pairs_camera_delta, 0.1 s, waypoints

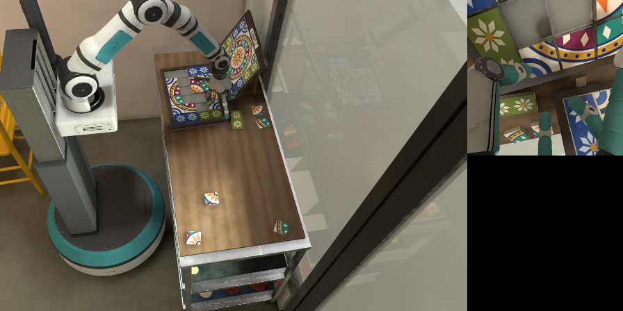R -58 -258 1907, -1 50 87, 84 -47 28, 64, tips 0 -40 147, 111 -36 130, 24 32 146, -24 32 147, -113 -37 129. Base. Camera 1539, 9 -55 -83

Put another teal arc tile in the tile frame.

position x=+62 y=+48 z=-23 rotation rx=-0.3 ry=+1.2 rz=+0.7 grip=-1 index index_x=+1 index_y=+0 index_z=-1 middle middle_x=+0 middle_y=-1 middle_z=+0 ring ring_x=+0 ring_y=+1 ring_z=+0 little little_x=+1 little_y=+0 little_z=+1 | base forward=+0 left=+0 turn_left=+0.0
